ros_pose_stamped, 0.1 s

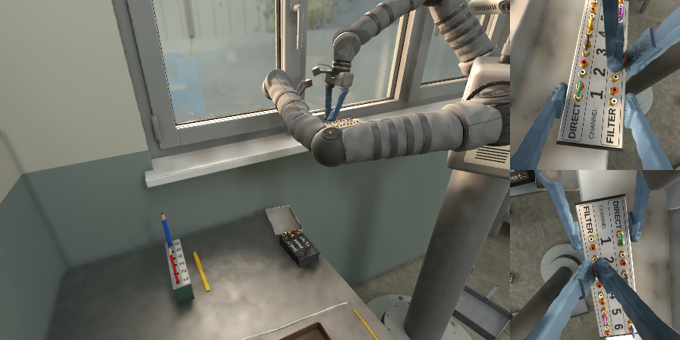R 484 81 1112, 9 13 -99, 85 -53 0, 2. L 525 106 1063, -35 -56 -75, -84 54 0, 74. Camera 137 1042 1428, 52 -71 -47, -82 -57 -5
right_pose: {position: {x: 0.4836, y: 0.0810, z: 1.1119}, orientation: {x: -0.873, y: -0.482, z: -0.070, w: 0.037}}
right_gripper: {position: 0.0018}
left_pose: {position: {x: 0.5254, y: 0.1065, z: 1.0627}, orientation: {x: 0.450, y: -0.820, z: 0.171, w: 0.310}}
left_gripper: {position: 0.0743}

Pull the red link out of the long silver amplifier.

right_pose: {position: {x: 0.4835, y: 0.0808, z: 1.1113}, orientation: {x: -0.873, y: -0.481, z: -0.068, w: 0.038}}
right_gripper: {position: 0.0000}
left_pose: {position: {x: 0.5249, y: 0.1065, z: 1.0578}, orientation: {x: 0.451, y: -0.820, z: 0.170, w: 0.309}}
left_gripper: {position: 0.0646}
